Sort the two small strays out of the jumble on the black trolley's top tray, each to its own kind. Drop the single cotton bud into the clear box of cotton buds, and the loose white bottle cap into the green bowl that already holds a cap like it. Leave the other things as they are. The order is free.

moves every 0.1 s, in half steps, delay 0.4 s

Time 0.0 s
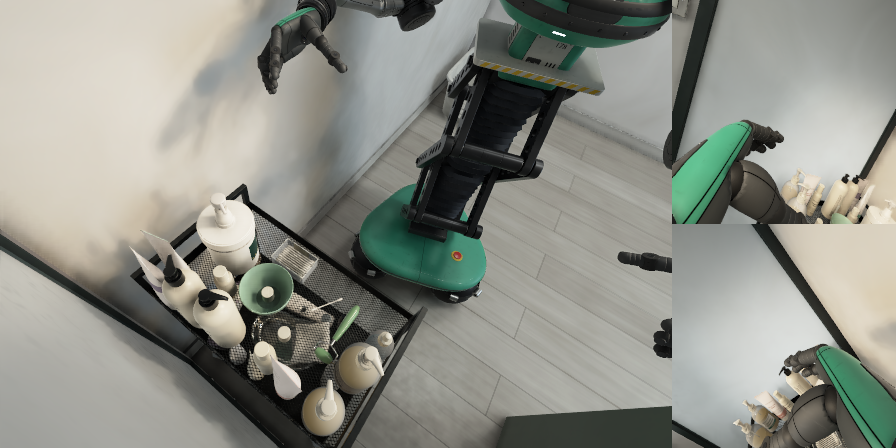C557 R499578374539523411408498460096t515488623i521606624m504606625r487607622l472604602e562594482 L599580284410538524537533587096t515512623i521394624m504394625r487393622l472396602e689592365

hold
R500506500e502508497 L500506500
R500520500e506526489 L500522500e493526502
R500540500e510546483 L500542500e488548503
R500552497e512556481 L498556499e488560503
R500556497e513556482 L500556497e492560501
R500550500e512554484 L500550500e496556499
R500538503e508550486 L502536501e498554496
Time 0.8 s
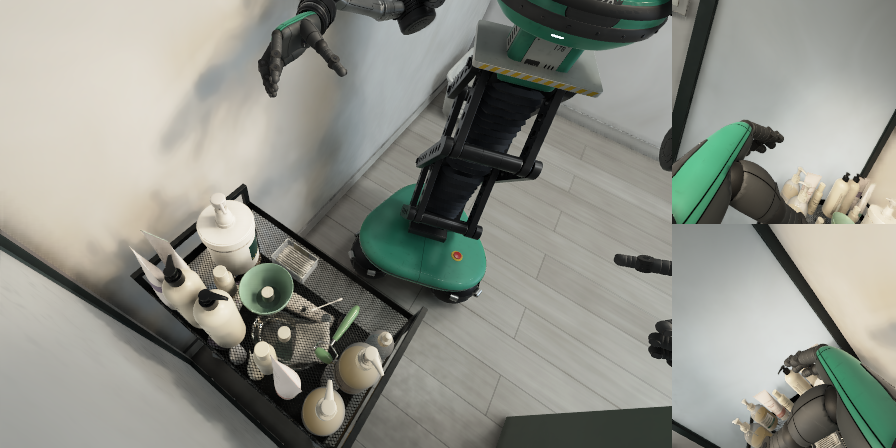C557 R499581374539524411409498460096t515488623i521606624m504606625r487607622l472604602e562595481 L599583284411538524537533587096t515512623i521394624m504394625r487393622l472396602e688594365

R500518503e501540488 Le499540494
R502502501e500522493
hold
hold
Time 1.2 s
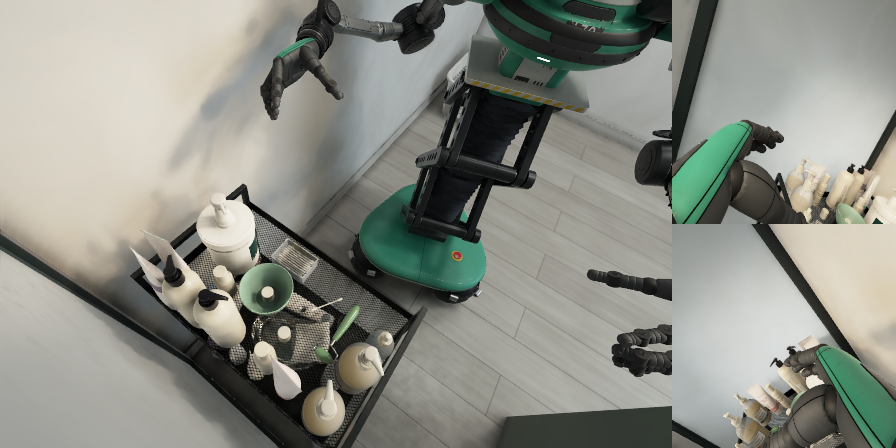C557 R499592373539524411408499460096t515488623i521606624m504606625r487607622l472604602e565606478 L599594284411538524537532587096t515512623i521394624m504394625r487393622l472396602e686606366

L500500503
hold
hold
Ri499500500m500491500r500498500
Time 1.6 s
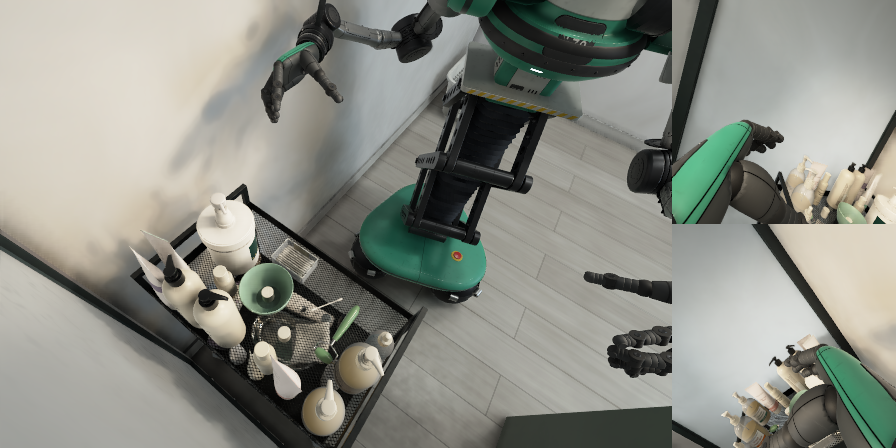C557 R499593374539523411408498460096t515488623i521606624m504606625r487607622l472604602e565612476 L599594284410538524537533587096t515512623i521394624m504394625r487393622l472396602e686611365

Ri497500500m500470494r500475500l501490505
Ri495500500m501448474r501445484l504460505
Ri495500500m502451454r502442458l507438483
Rm502473459r502465448l506450456
Rm501492477r501489468l503479457
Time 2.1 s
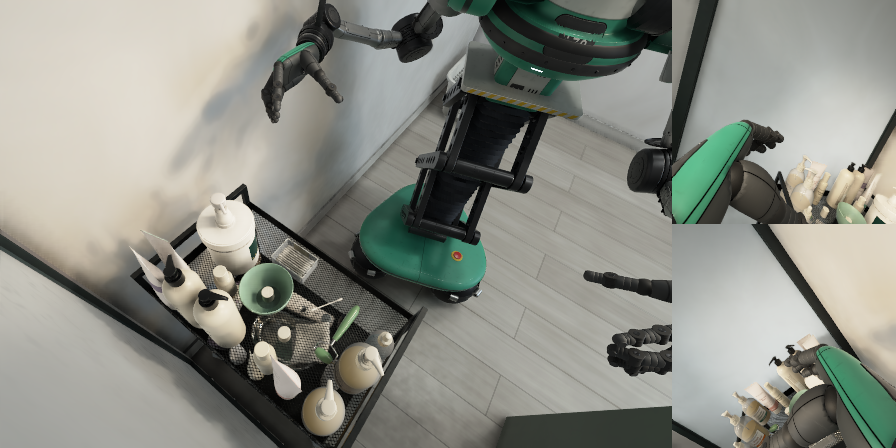C557 R499593374539523411408498460096t515488623i521606624m504604625r487606622l472604602e566612476 L599594284410538524537533587096t515512623i521394624m504394625r487393622l472396602e686611365

Rl500499478
Rr501500498l500501494
Rr501500498
Rr500500498l501500498
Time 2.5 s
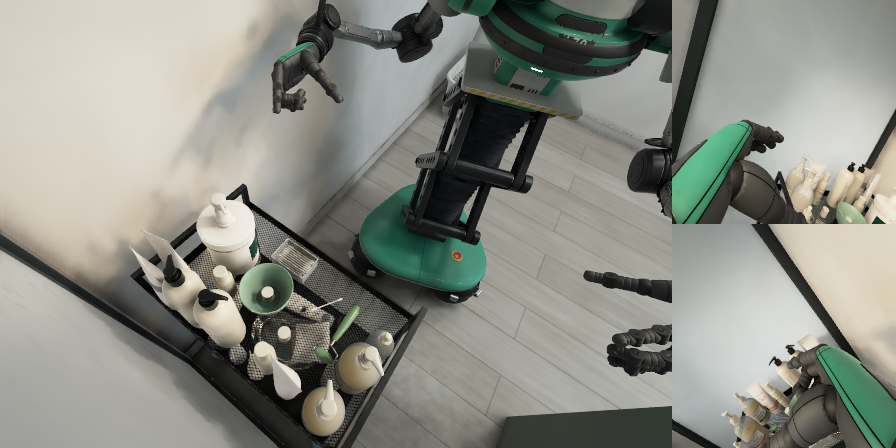C557 R499593374539523411408498460072t515488623i515605624m506545582r489541581l479540585e566612476 L599594284410538524537533587096t515512623i521394624m504394625r487393622l472396602e686611365

Rr500500497l500501497
Rl500500498
Rl500500499
hold
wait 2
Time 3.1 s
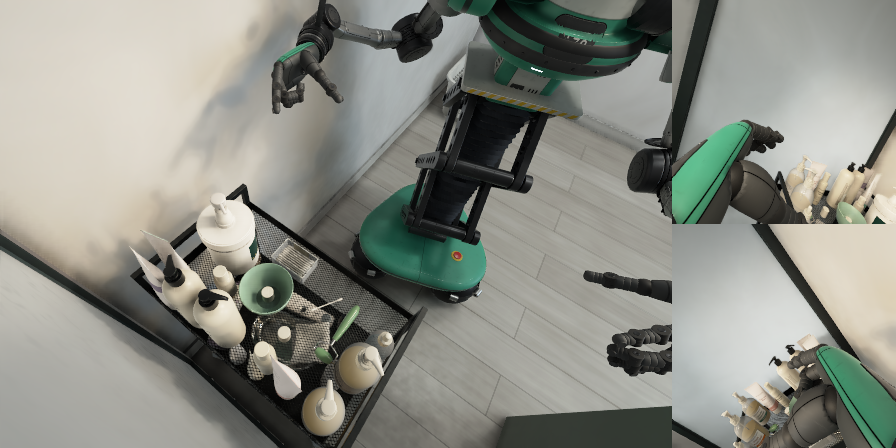C557 R499593374539523411408498460072t515488623i515605624m506544575r490540567l479539560e566612476 L599594284410538524537533587096t515512623i521394624m504394625r487393622l472396602e686611365

hold
R499504494502498504500t500504501i500490502e491494506
R500508487504498508500t500510502i500484502e483490510
R500512480506498512500t500511501i500485501
R500516473509496514500t500513500i500489500
R501518466513494520500t500510500i500489500
R501522458516492525500t500511500i500489500
R502526451517492530500t500511500i500496500
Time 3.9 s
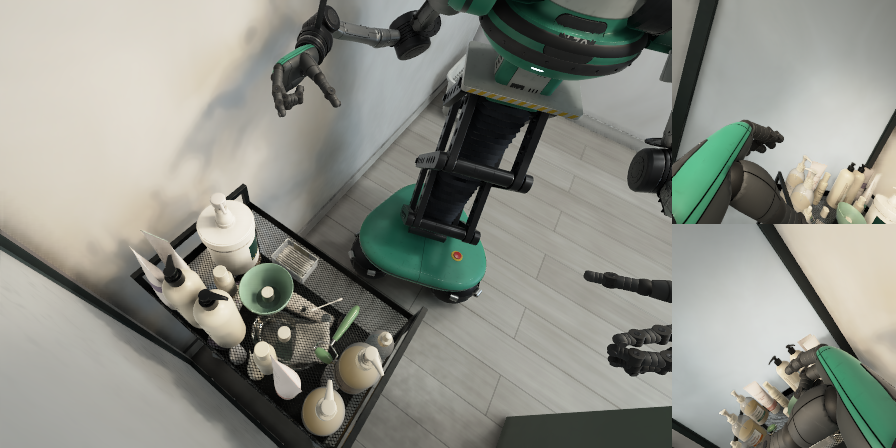C557 R499594372539526412409496459058t515495625i515592626m506544575r490540567l479539560e564611477 L599594284410538524537533587096t515512623i521394624m504394625r487393622l472396602e686611365

R502530444519492532500t500510500i500496500 L500500500
R503530440519492534500t500501500i500495500m500500499r500501499
R504530441522492534500t500510499i501483497m500500497r500501498l500500498
R504530441521490536500t500502500i500499500m501500500r499500500l500500499
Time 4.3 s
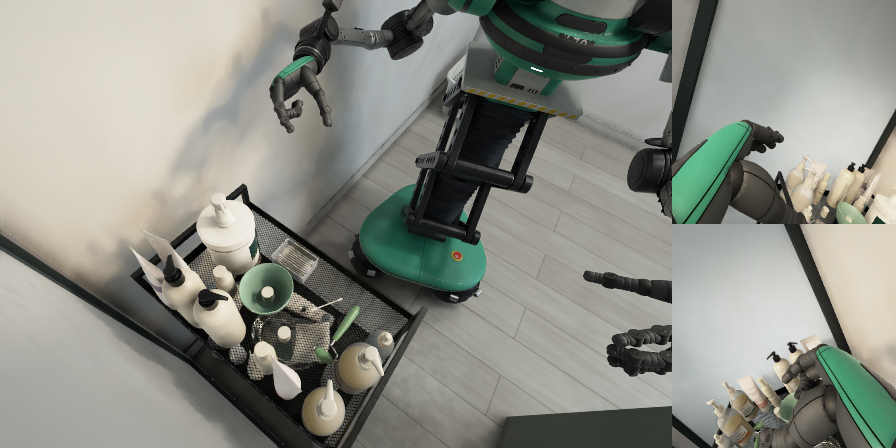C557 R499599365538540416412487454037t515509625i515578626m506544575r490540567l479539560e558610476 L599594284410538524537533587096t515512623i521394624m504394625r487393622l472396602e686611365

R504530441522490534500t500503500i500501500m500500501
R506530439520490533500t500499500i500507501r500500501l500500501
R506530439520492533500i500503500
R506530439519490534500
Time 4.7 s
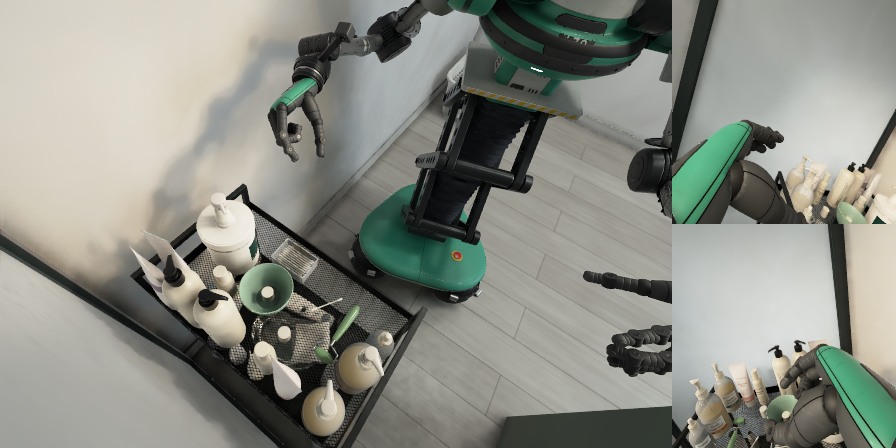C557 R499606354531559425420474446022t515519624i516568624m506543573r490540565l479539559e549610471 L599595284411538524537533587096t515512623i521394624m504394625r487393622l472396602e686611365

R506530439521490536500
R506530439522490534500
R507532440522490534500
R507532440520490533500
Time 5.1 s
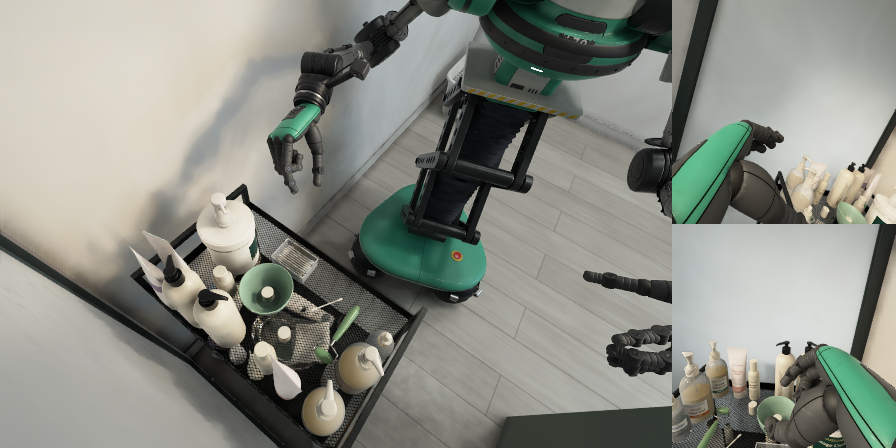C557 R500613342520574436431465437025t515519624i515575625m506543574r490540566l478539560e540610464 L599595284411538524537533587096t515512623i521394624m504394625r487393622l472396602e686611365

R507532440519490534500
R507534440519490534500
R506536442520490533500
R506536442520490533500
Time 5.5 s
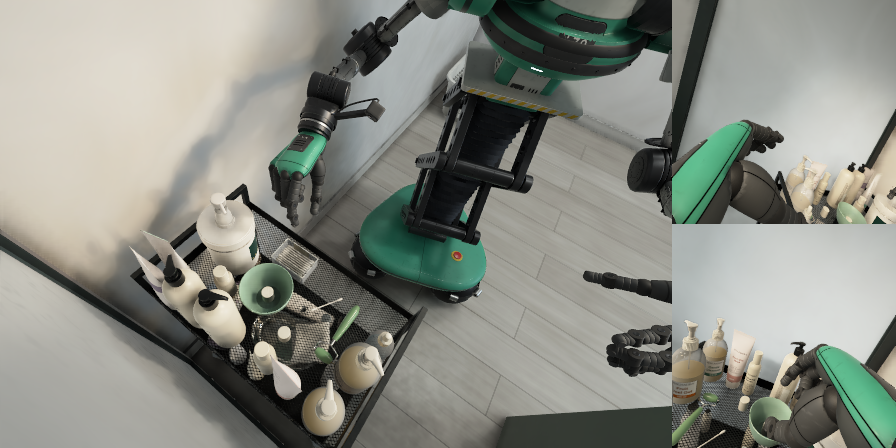C557 R500620330505586450445460426026t515518624i515575625m506543574r490540566l478539560e533610453 L599595284411538524537533587096t515512623i521394624m504394625r487393622l472396602e686611365

R504534441520490533500
R506536442522488534500
R506538442522488534500
R505542444520490533500
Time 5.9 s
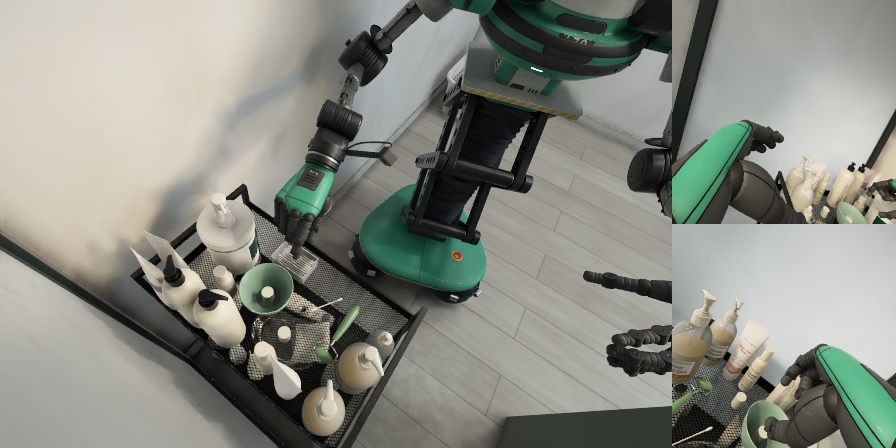C557 R501627319488592462460460417026t515518624i515575625m506544574r490540566l478539560e530610441 L599595284411538524537533587096t515512623i521394624m504394625r487393622l472396602e686611365

R504542445520490533500
R504544448520490533500
R502544451520490533500
R501548456518490529500
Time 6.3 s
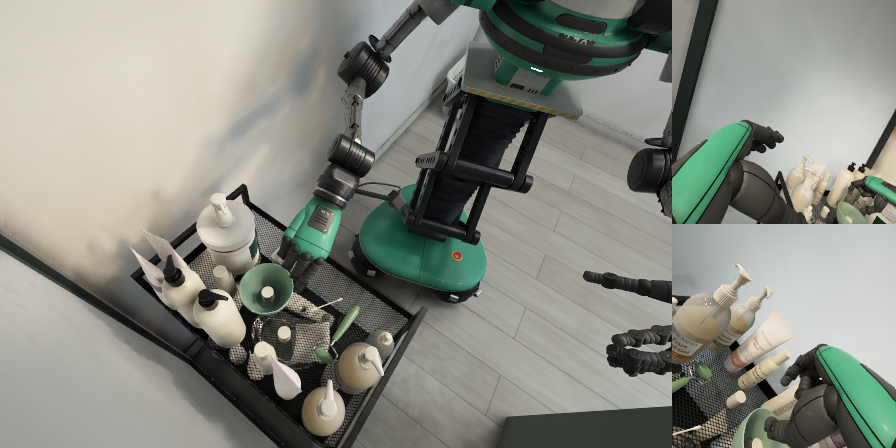C557 R501635308469591474475466409026t515518624i515575625m506544574r490540566l478539560e529609428 L599595284411538524537533587096t515512623i521394624m504394625r487393622l472396602e686611365

R498548459516490525500
R495550466513492520500
R492548474508496516500
R491540486504498511500
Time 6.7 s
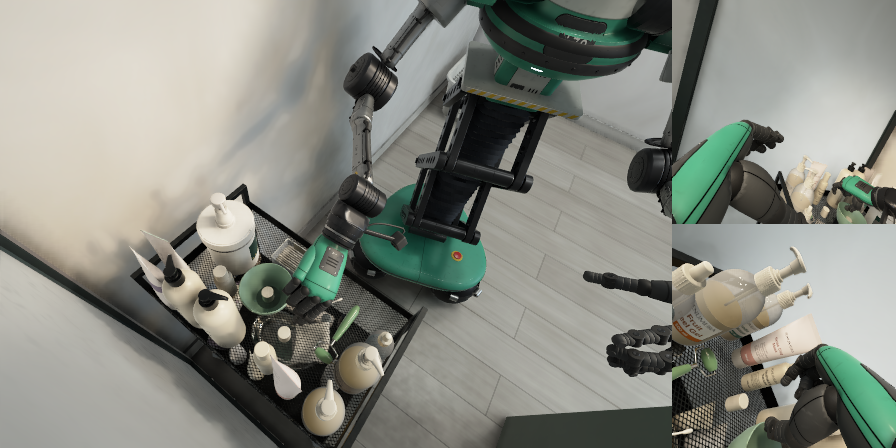C557 R500643298450585485488476404026t515518624i515575625m506544574r490540566l478539560e532607414 L599595284411538524537533587096t515512623i521394624m504394625r487393622l472396602e686611365

R493528492504498505500
R494514498
hold
hold
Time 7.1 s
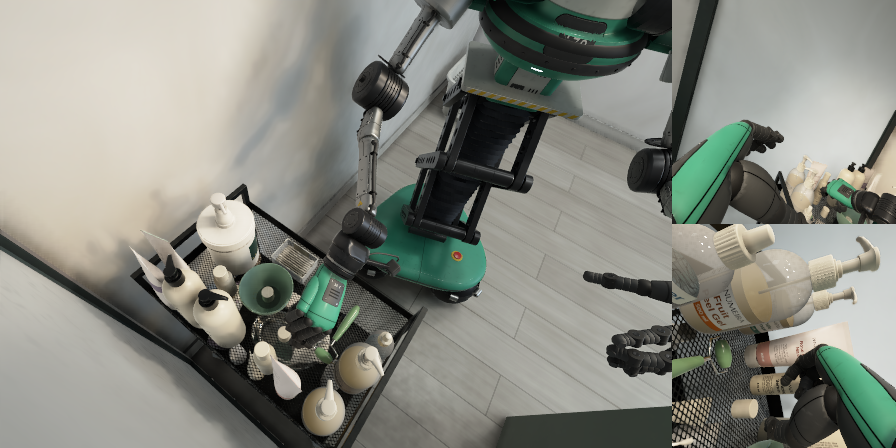C557 R498653291440579489495483402026t515518624i515575625m506544574r490540566l478539560e537605404 L599595284411538524537533587096t515512623i521394624m504394625r487393622l472396602e686611365

hold
R496508502
R489518504
R485528504
R485532504
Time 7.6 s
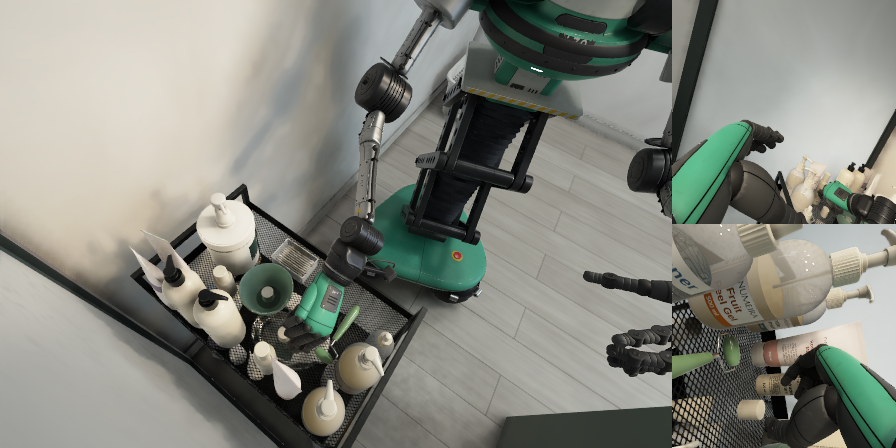C557 R498656291439578490496484401026t515518624i515575625m506544574r490540566l478539560e538605402 L599595284410538524537533587096t515512623i521394624m504394625r487393622l472396602e686611365

R486534502
R487530500499500502500
R490522500
R494516501
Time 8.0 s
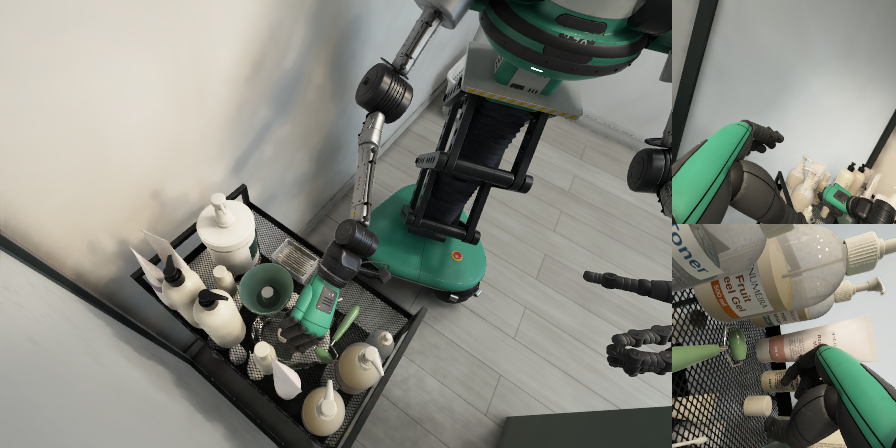C557 R495660291439579490496484401026t515518624i515575625m506544574r490540566l478539560e538605401 L599595284410538524537533587096t515512623i521394624m504394625r487393622l472396602e686611365

R497508500
hold
hold
hold
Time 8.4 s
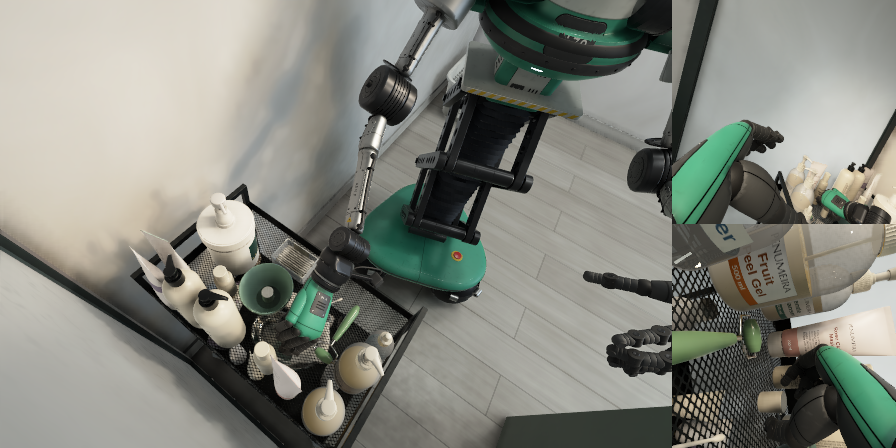C557 R493666292439578489496484401026t515518624i515575625m506544574r490540566l478539560e540604399 L599595284410538524537533587096t515512623i521394624m504394625r487393622l472396602e686611365

Rt500505500i500496500
hold
Rt500505500i500496500
Rt500504500i500496500
Rt500504500i500496500
Rt500504500i500496500
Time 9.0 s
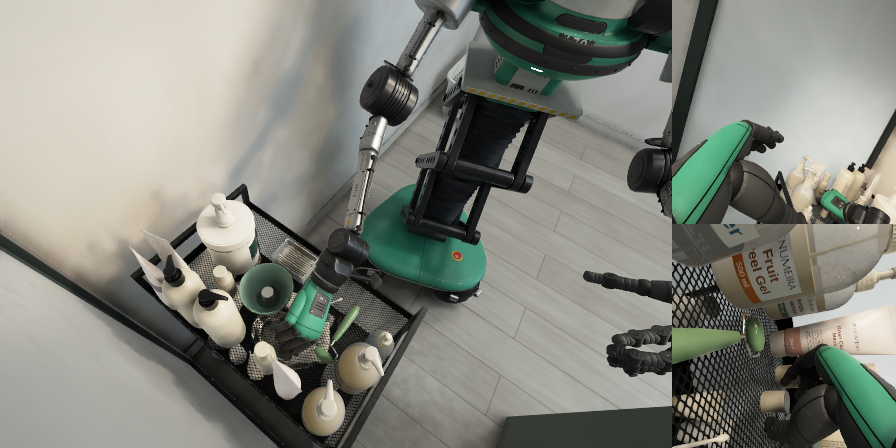C557 R493666291439578489496484401024t515519624i515574625m506543574r490540566l478539560e540604398 L599595284410538524537533587096t515512623i521394624m504394625r487393622l472396602e686611365

Rt499504500i499496500
Rt499504500i499496500
Rt500504500i500495500
Rt501503499i501496499r500500499
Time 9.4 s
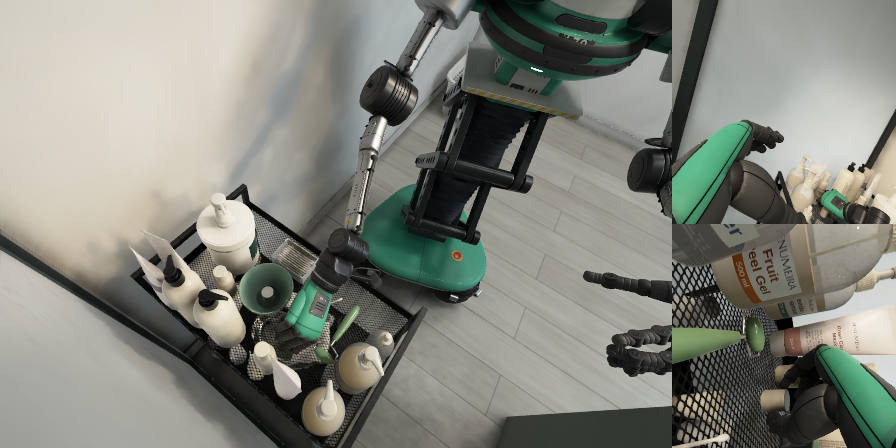C557 R493666292439578489496484401016t515525624i516569625m506543574r490540566l478539560e540604398 L599595284410538524537533587096t515512623i521394624m504394625r487393622l472396602e686611365

Rt501504498i501495498m500500497r500500497l501500498
Rt501507498i501493498
R500494500m500500497r500500497l501500497
R503488500m500500497r500500497
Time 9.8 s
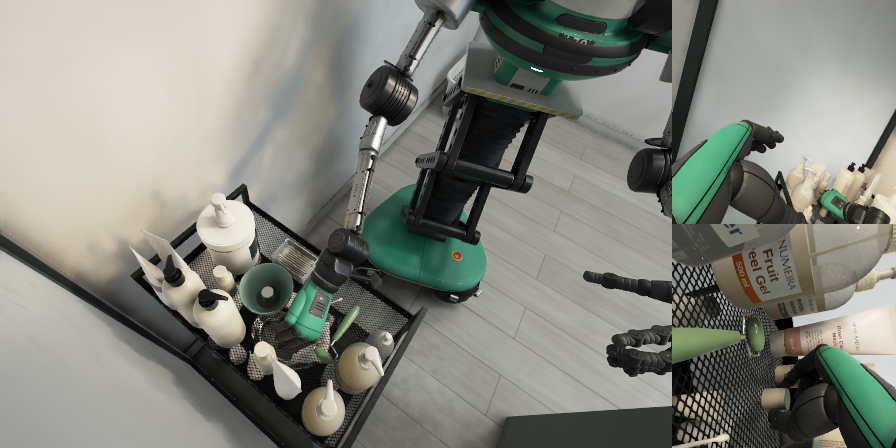C557 R493666292439578489496484401011t515529625i515566626m506543574r490540566l478539560e540604398 L599595284410538524537533587096t515512623i521394624m504394625r487393622l472396602e686611365

R503476500t500507499m500500497r500500497l500500498
R504464501m500500497r500501498l500501498
R506448502m500500497r500501498
R506436505i500493499l500501498
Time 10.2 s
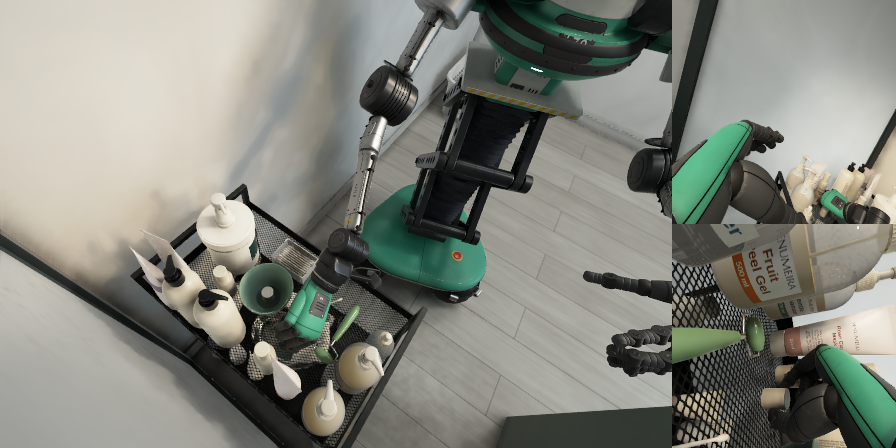C557 R493666291439578489496484401010t515529624i515565625m506544571r490540563l479539557e540604398 L599595284410538524537533587096t515512623i521394624m504394625r487393622l472396602e686611365

R499424512501494498500t500507498r500501498
R490416523501488498500i501492498
R473424540501482498500t500508498m500501499
R456444559500480497500l500501499
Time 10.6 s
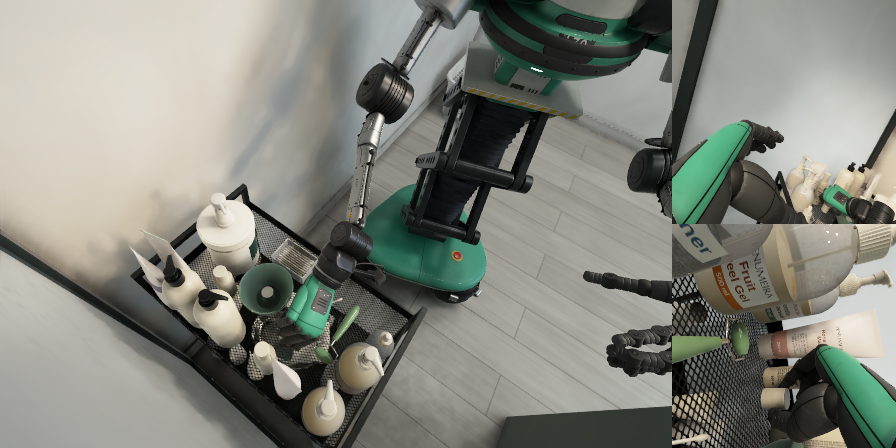C557 R494660292439578489496484401010t515529624i515565625m506544567r490541560l479540555e538604401 L599595284410538524537533587096t515512623i521394624m504394625r487393622l472396602e686611365

R444474568500480497500r499501499e427466580
R444500565500482497500m500500499e439464572
R450518553501484498500e456468555
R462528541501486498500
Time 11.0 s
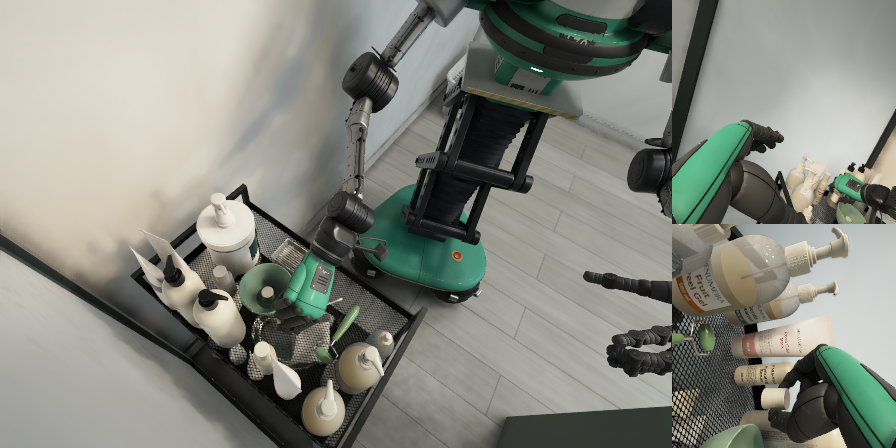C557 R492644296440578485503484401010t515529624i515565625m506544566r490542559l479540553e529603410 L599595284410538524537533587096t515512623i521394624m504394625r487393622l472396602e686611365

R473526530501490498500
R483522520501494498500
R490516510500496500500
hold
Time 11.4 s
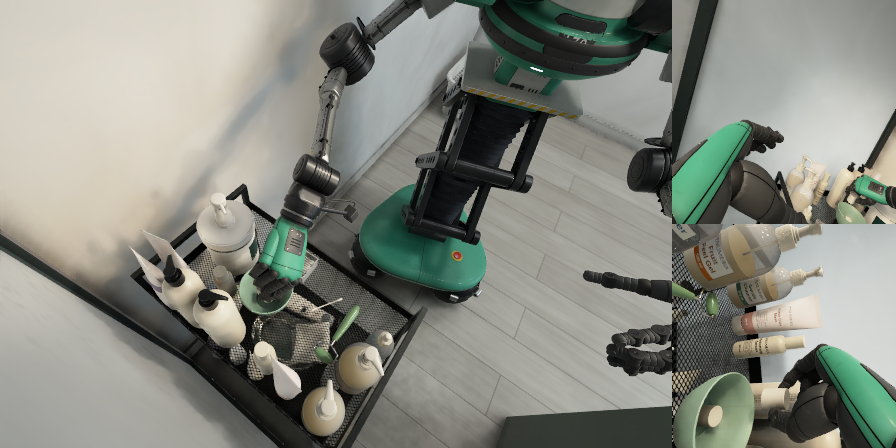C557 R482642308443579478516484403010t515529624i515565625m506545565r490542558l478541552e517597424 L599594284410538524537533587096t515512623i521394624m504394625r487393622l472396602e686611365

hold
hold
R501510498
R501522498
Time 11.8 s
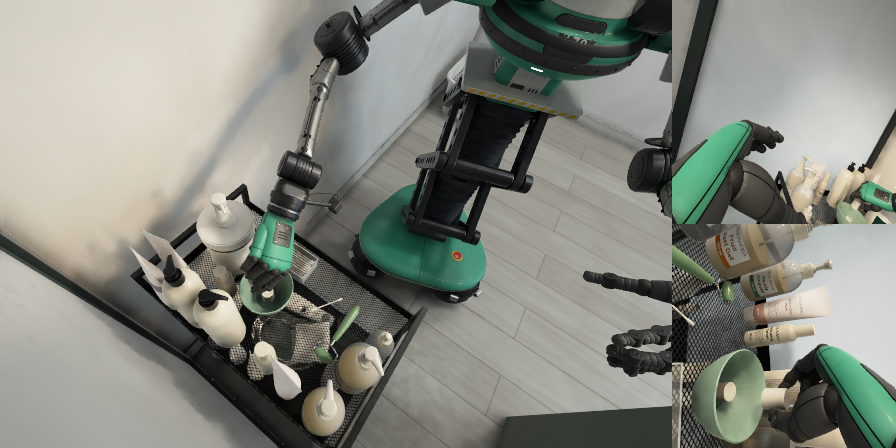C557 R479647312445580475521485403010t515529624i515565625m506544565r490542558l478541552e515594427 L599595284411538524537533587096t515512623i521394624m504394625r487393622l472396602e686611365

R500534497
R495536496
R494536495
R495534496
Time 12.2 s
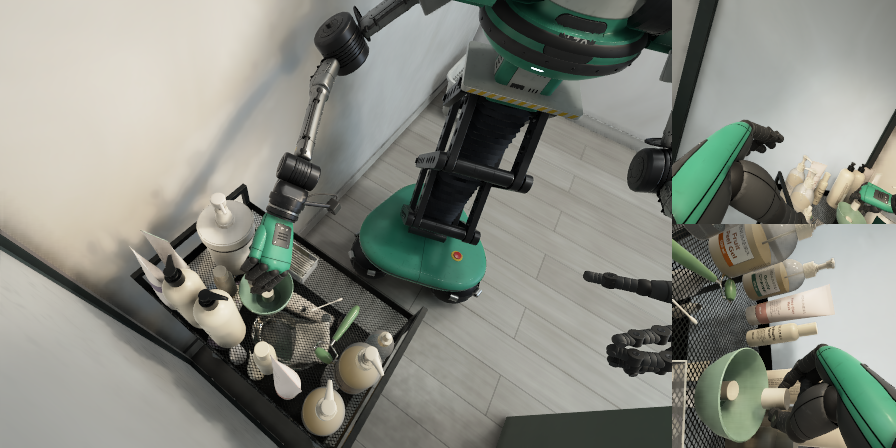C557 R478649312445580475521485403010t515529624i515565625m506544565r490542558l478541552e515595427 L599595284410538524537533587096t515512623i521394624m504394625r487393622l472396602e686611365

R497526498
R498518499
R498508499
hold
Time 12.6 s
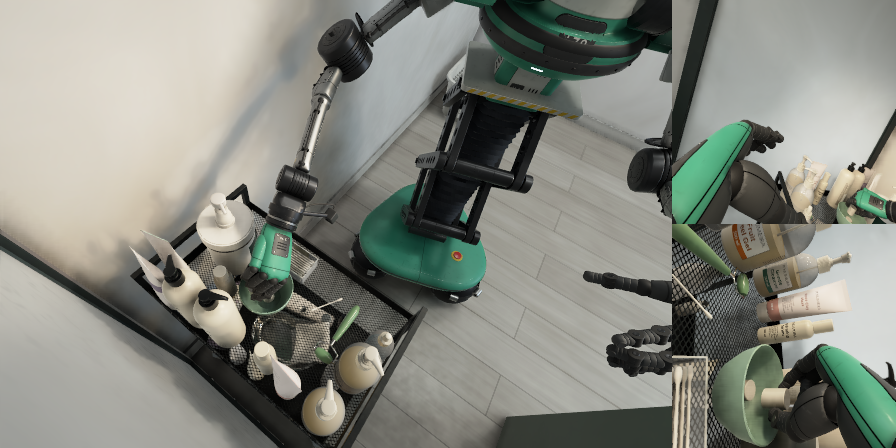C557 R478656311445580475521485403010t515529624i515565625m506544565r490542558l478541552e517597424 L599595284410538524537533587096t515512623i521394624m504394625r487393622l472396602e686611365

hold
hold
Rt501504499i501496499
Rt501500500i500499500
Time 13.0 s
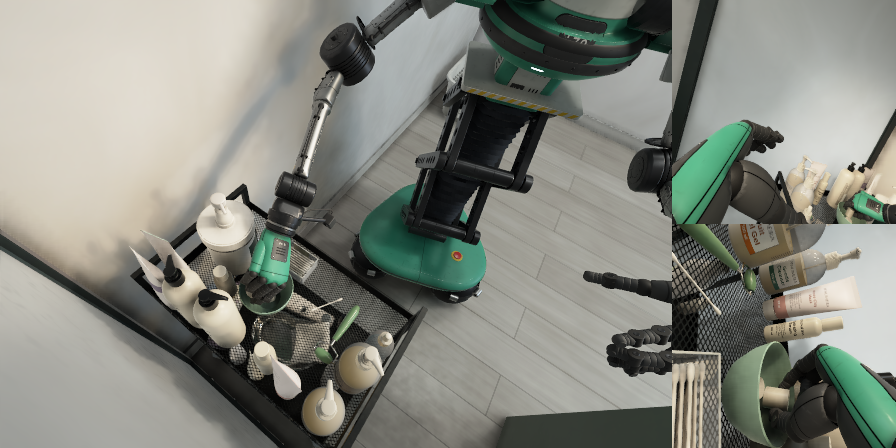C557 R477659311445580475521485403010t515529624i515565625m506544565r490542558l478541552e518598422 L599595284410538524537533587096t515512623i521394624m504394625r487393622l472396602e686611365

Rt500499500i500501500
Rt500498500i500502500
Rt500498500i500502500
Rt500497500i500503500
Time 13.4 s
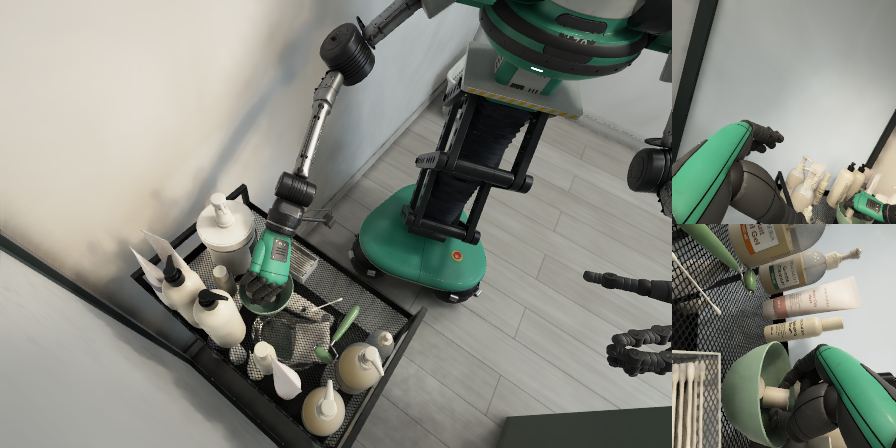C557 R477659311445580475521485403011t515529624i515565626m506544565r490542558l478541552e518598422 L599595284410538524537533587096t515512623i521394624m504394625r487393622l472396602e686611365

Rt500497500m500500502r500500502l500500502
Rm500499506r500499504l500500503
Rm500500506r500500504l501498505
Rm500500502r500500502l500499503
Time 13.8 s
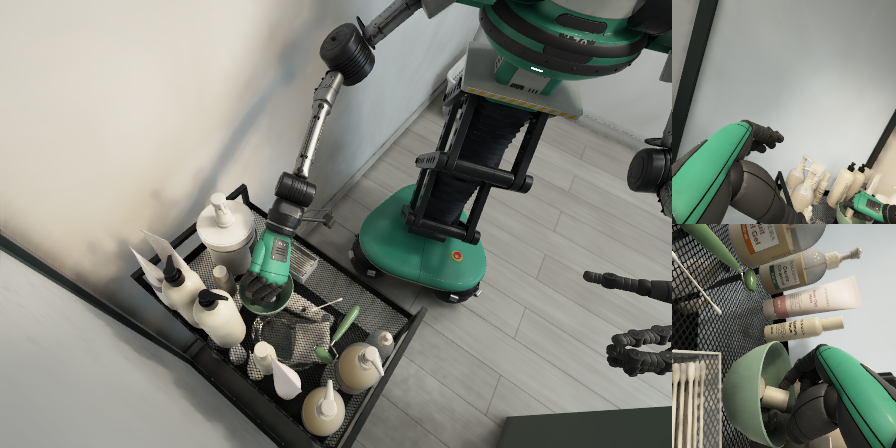C557 R477659311445580475521485403014t515527624i515568626m506544565r490542558l478541552e518598422 L599595284410538524537533587096t515512623i521394624m504394625r487393622l472396602e686611365

R502492501m500500502r500500502
R504482501m500500502r500500502l500500502
R512468501501498498500r500500502
R520458500503496500500m500500502
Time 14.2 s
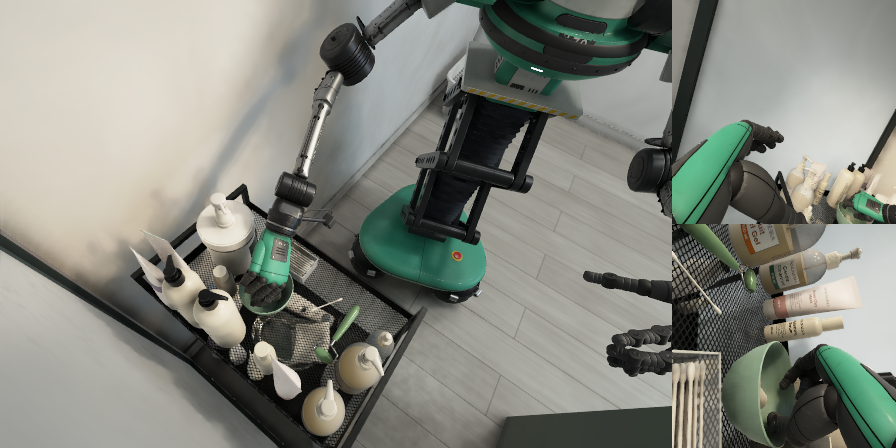C557 R477659311445580475521485403018t515524624i515570626m506544570r490542562l478540557e518598422 L599595284410538524537533587096t515512623i521394624m504394625r487393622l472396602e686611365

R527450498504494501500m500500502r500499501l501499501
R533448492506492499500
R533454490506492499500m500500501r500499501
R530464490506492499500
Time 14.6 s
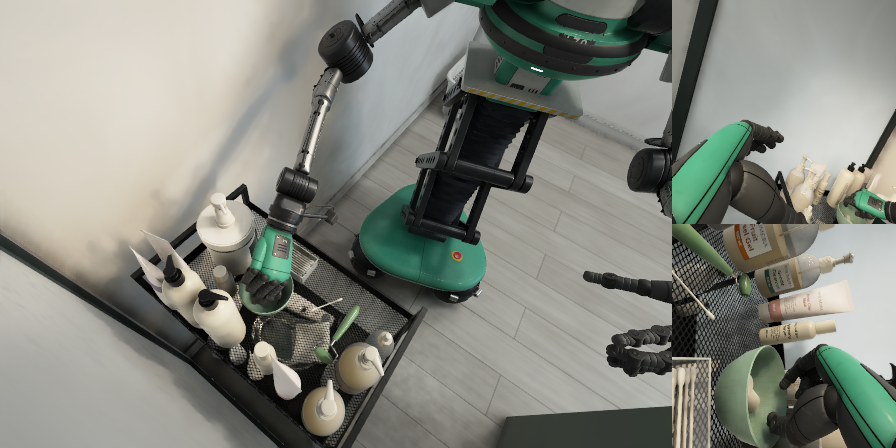C557 R478655311446580475522485404018t515524624i515570626m506544572r490542564l478540559e517597424 L599595284410538524537533587096t515512623i521394624m504394625r487393622l472396602e686611365

R520478493r500499501
R511488496503498500500
hold
R500500500
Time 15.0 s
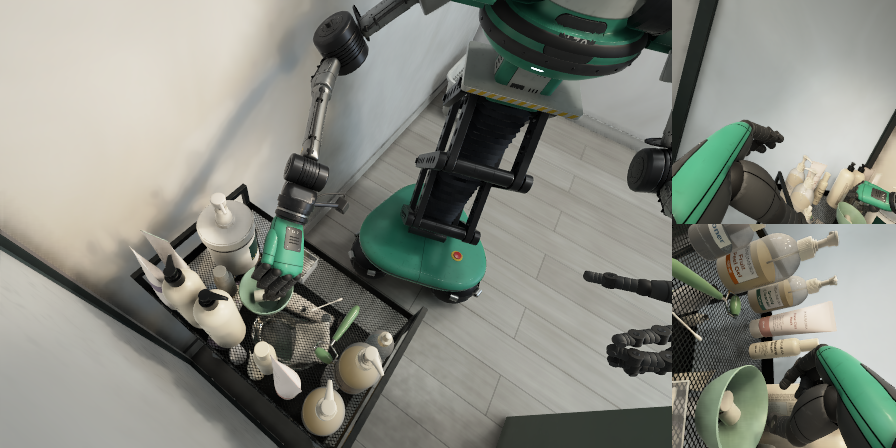C557 R485646309446581475527488404018t515524624i515570626m507544574r490541565l479539560e514594425 L599595284410538524537533587096t515512623i521394624m504394625r487393622l472396602e686611365

hold
hold
hold
Rt501499500i500502500
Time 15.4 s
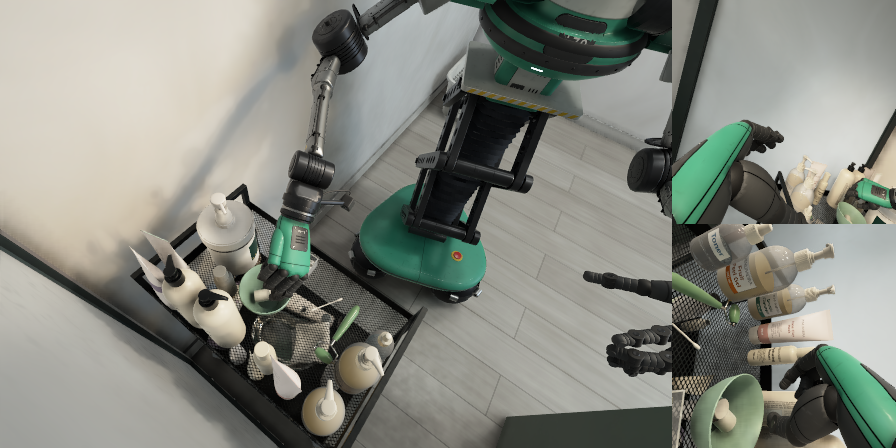C557 R487644309447581476528490405018t515524624i515570626m507543574r490540566l479539560e514593425 L599595284410538524537533587096t515512623i521394624m504394625r487393622l472396602e686611365

Rt500491501i499510501
Rt500479502i499523501
Rt500473500i500526499
Rt500474497i501523497
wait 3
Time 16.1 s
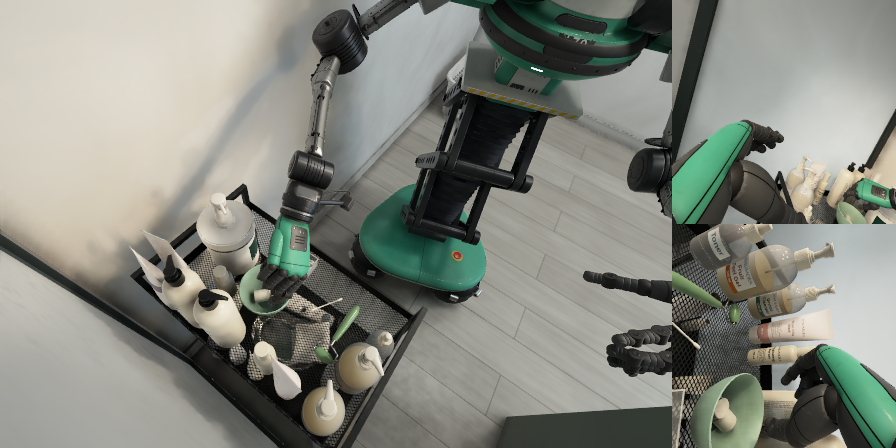C557 R487644309447581476528490405034t515514626i514582627m507544574r490540566l479539560e514593425 L599595284410538524537533587096t515512623i521394624m504394625r487393622l472396602e686611365

Ri500501500
hold
hold
R508504499500498500500t501510501i500496501
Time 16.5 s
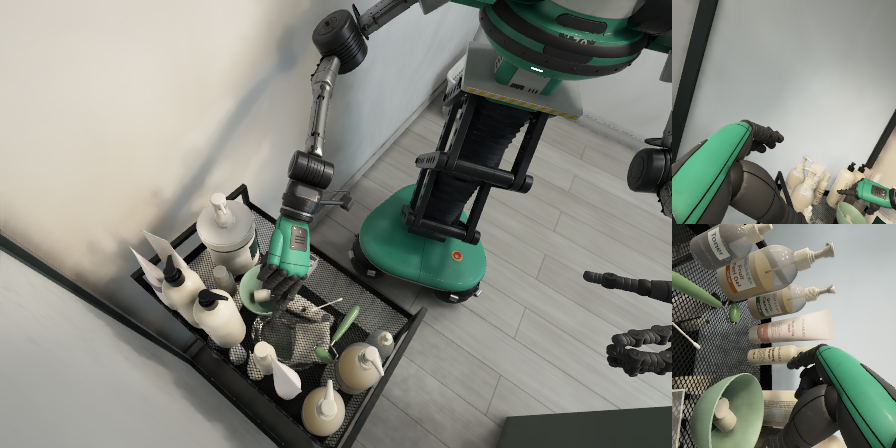C557 R487644309447581476528490405071t515489623i515605624m507544574r490540566l479539560e514593425 L599595284410538524537533587096t515512623i521394624m504394625r487393622l472396602e686611365

R519508494502496501500t501515501i500491501
R535512494504496501500t500514498i500488501
R546510489504494501500t500512492i500491499
R560516487507492500500t501513483i500490490
R564522485507490500500i500489484
R557538488507490500500t500510491i501490485
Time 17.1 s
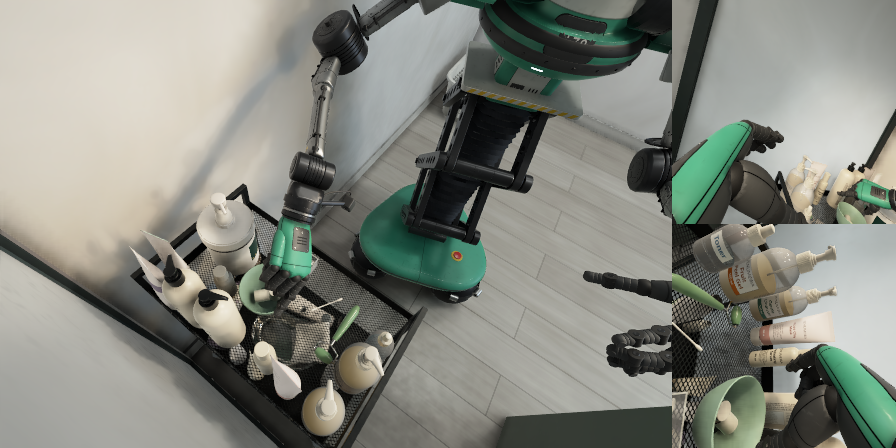C557 R488645308447581475529490405059t515498624i515599626m507544574r490540566l479539560e514593425 L599595284411538524537533587096t515512623i521394624m504394625r487393622l472396602e686611365

R543552490507492500500t500510497i501490492
R526558495506492502500t501511499i502490497
R514550498504494501500t501510499i501491499
R504538501504496501500t501506500
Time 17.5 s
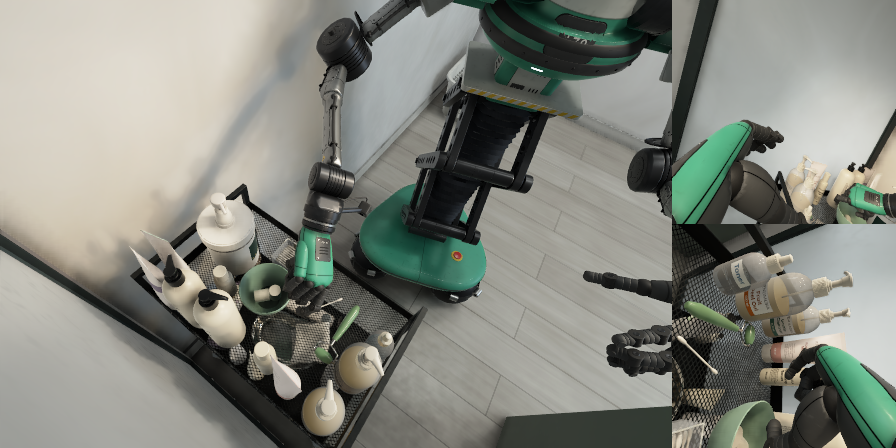C557 R499648306448582476534495406033t517515609i515582616m507544574r490540566l479539560e517596422 L599595284410538524537533587096t515512623i521394624m504394625r487393622l472396602e686611365

R503526500t500503500i500495500
R500514500i501495500
Rt500499500
Rt500501500i500498500
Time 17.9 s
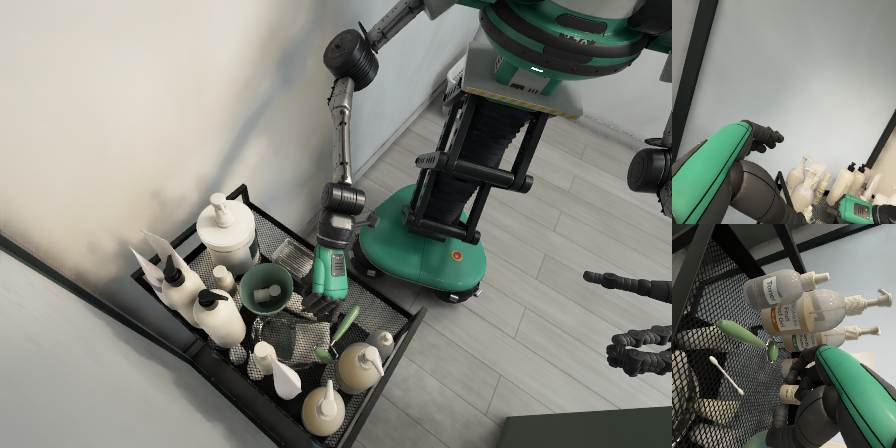C557 R505659305448583477539499408014t517527606i517569608m507544574r490540566l479539560e521599418 L599595284411538524537533587096t515512623i521394624m504394625r487393622l472396602e686611365

Rt500499499i500498499
Rt500503498i500495498m500500498r500500498l500500498
R500506500t500500499i500499500m500500501r501500500l501500500
R499518502t500503500i500498500m500500499r500500499l500500499
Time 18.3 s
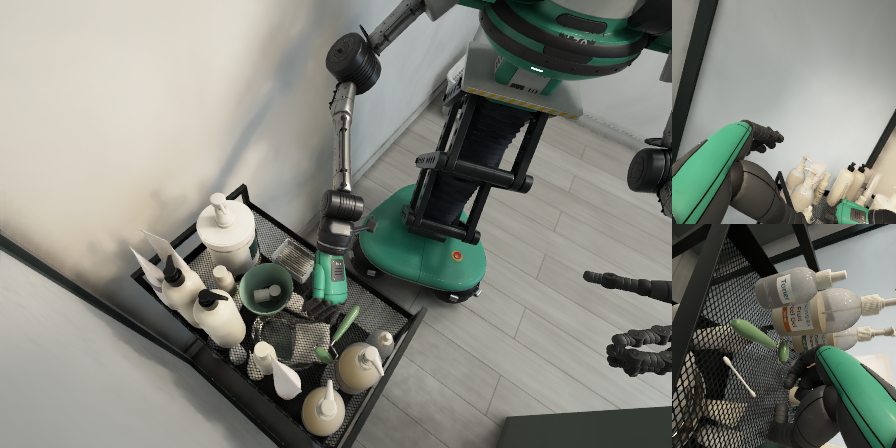C557 R505662304449583478540500408008t517530607i518563608m507544574r490540566l479539560e522600417 L599595284410538524537533587096t515512623i521394624m504394625r487393622l472396602e686611365

R499530502500502500500t500500501i499503501m500500501r500500501l500500501
R499538502500504500500i500502501
R499536502
R500530500
R500522500
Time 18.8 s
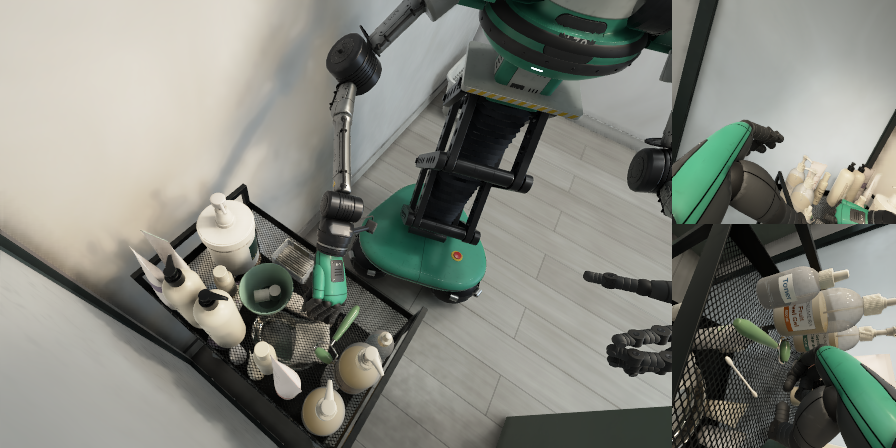C557 R505664304449583478540500408005t517532605i518561607m507543573r490540565l479539559e522600417 L599595284410538524537533587096t515512623i521394624m504394625r487393622l472396602e686611365

R502514501
R502508501
hold
hold
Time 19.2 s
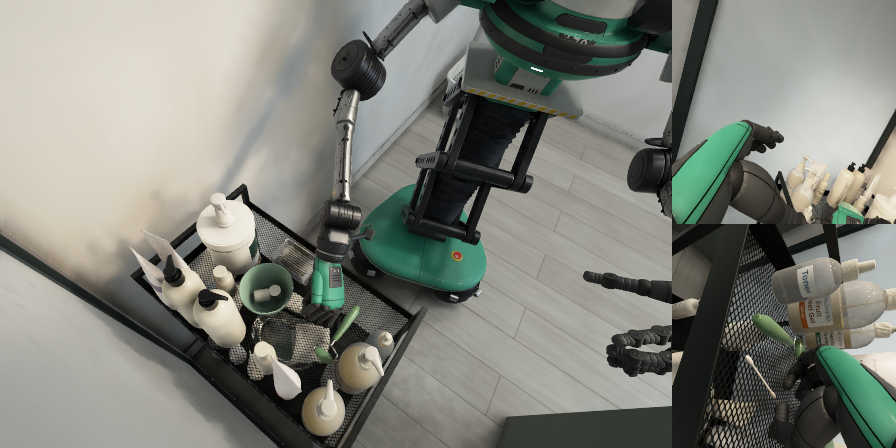C557 R505671305448583479538500407006t517532606i518562608m507543574r490540566l479539560e525602415 L599595284410538524537533587096t515512623i521394624m504394625r487393622l472396602e686611365

Rt500502500i500497500
Rt500505500i500495500
hold
Ri501495500
Ri501495500
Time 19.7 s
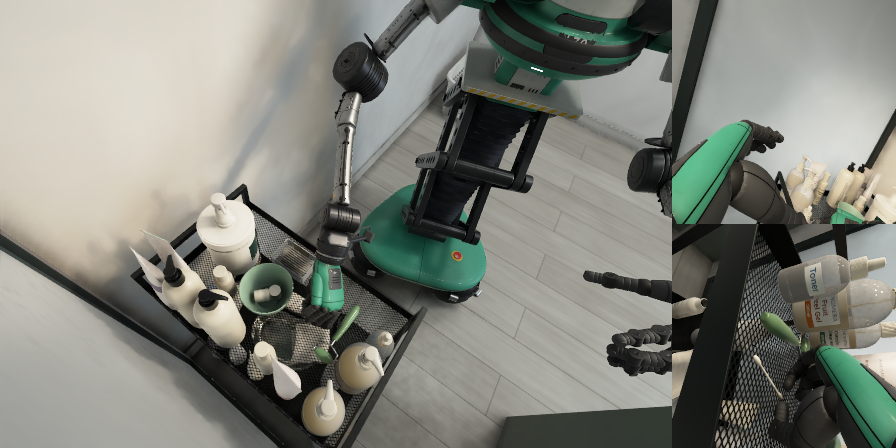C557 R505673305448583478538500407006t517532606i518562608m507543574r490540566l479539560e526602415 L599595284410538524537533587096t515512623i521394624m504394625r487393622l472396602e686611365

Rt500501500i501495500
Rt500501500i500495500
Rt500502500i500496500
Rt500503500
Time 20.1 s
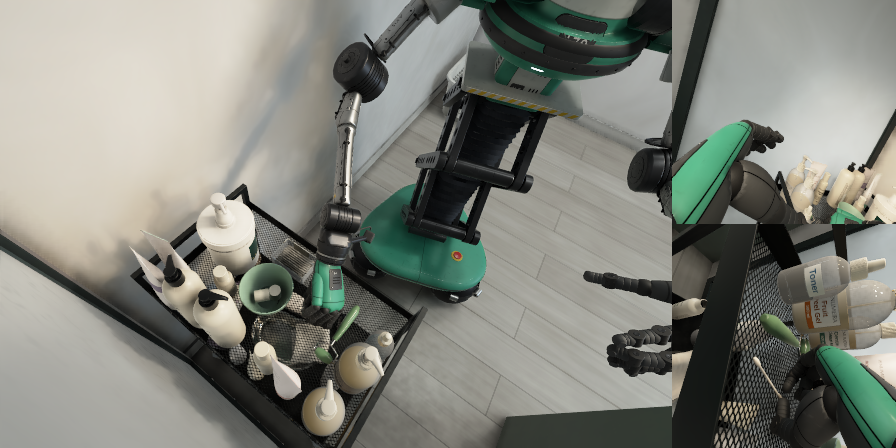C557 R505672304448583478538500408000t517536606i518558608m507543574r490540566l479539560e526603415 L599595284410538524537533587096t515512623i521394624m504394625r487393622l472396602e686611365

Rt500499500i500500501
Rt500501499i500498499r500500499l500500499
Rt501503498i501496498m500500497r500500497l501500497
Rt501504498
